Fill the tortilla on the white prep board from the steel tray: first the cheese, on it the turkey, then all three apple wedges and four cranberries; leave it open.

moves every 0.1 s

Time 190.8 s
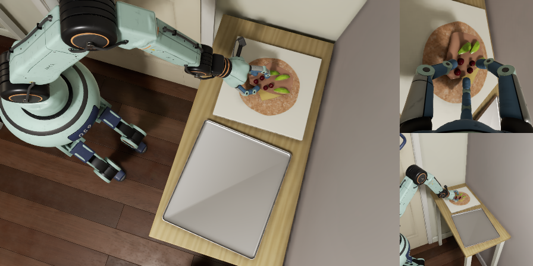C575 R546742361577564507538464415049t500468647i529517647m472516647e446634342

R484468499
R475464498
R468463498
R464465498
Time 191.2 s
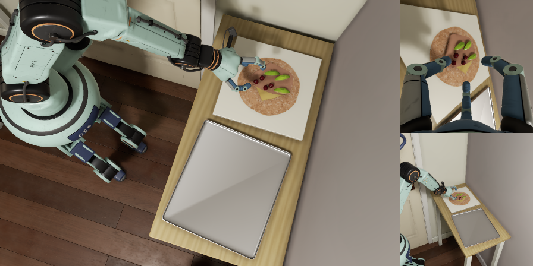C575 R536727360577564507538463415066t500459647i535521647m465520647e431623340

R464470497
R466475497
R471480498
R477485499
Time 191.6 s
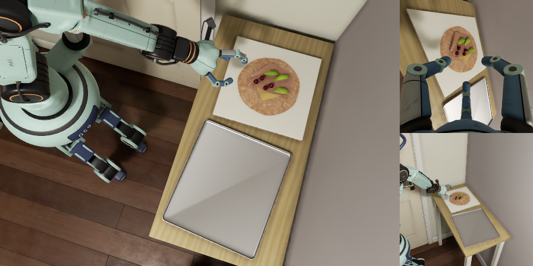C575 R522715358577563507538463415066t500459647i535521647m465520647e414615337

R485490499
R491494499
hold
hold
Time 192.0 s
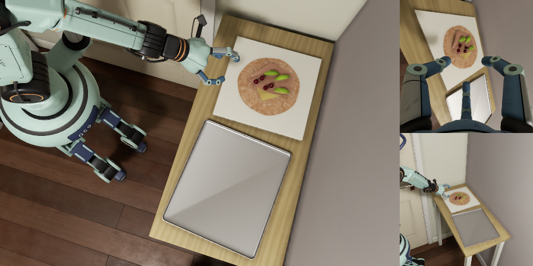C575 R517712358577564507538464415066t500459647i535521647m465520647e408613336

R500500500499500500500
R500500500
hold
hold
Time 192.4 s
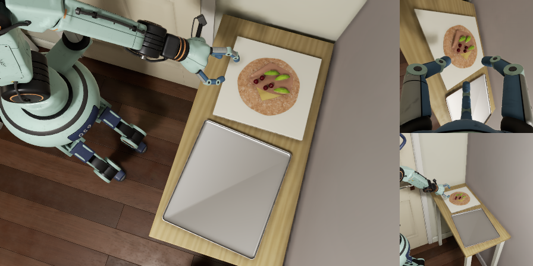C575 R517712358577564507538463415066t500459647i535521647m465520647e408613336

hold
hold
hold
hold
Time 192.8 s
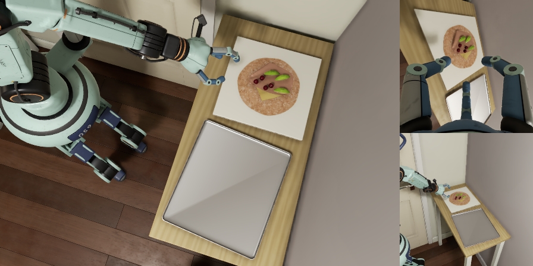C575 R517712358577564507538463415066t500459647i535521647m465520647e408613336

hold
hold
hold
hold
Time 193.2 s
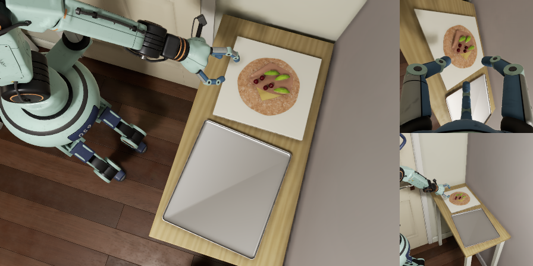C575 R517712358577564507538463415066t500459647i535521647m465520647e408613336

done
